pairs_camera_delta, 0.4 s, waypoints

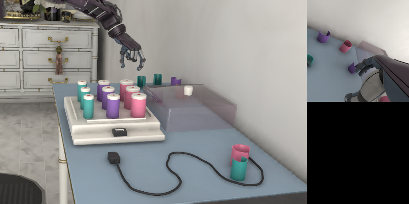R -78 -128 1417, -7 95 31, 95 16 -27, 48, tips 13 9 105, 20 70 105, 6 70 106, -8 34 56, -18 33 50. Base. Camera 418, 7 -95 -30

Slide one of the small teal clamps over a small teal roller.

position x=+38 y=-2 z=+119 rotation rx=-0.8 ry=+1.5 rz=+0.2 thumb thumb_x=+0 thumb_y=+0 thumb_z=+0 index index_x=+0 index_y=+0 index_z=+0 middle middle_x=+0 middle_y=+1 middle_z=+0 little little_x=+0 little_y=+0 little_z=+0
